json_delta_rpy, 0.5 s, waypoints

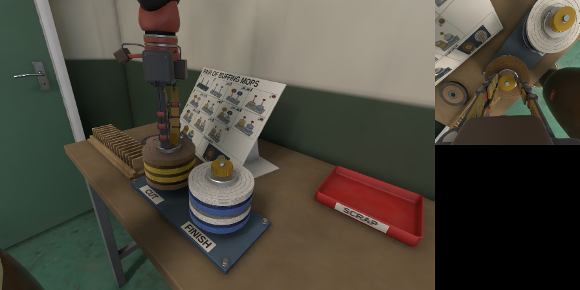R 482 -113 155, 0 0 -100, -97 -23 0, 46. Base. Camera 87 -328 344, 87 21 -44, 25 -97 4

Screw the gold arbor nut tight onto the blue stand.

{"arm": {"position": {"x": 0.2, "y": -0.7, "z": -0.2}, "rotation": {"roll": 0.1, "pitch": 0.1, "yaw": 69.2}}}
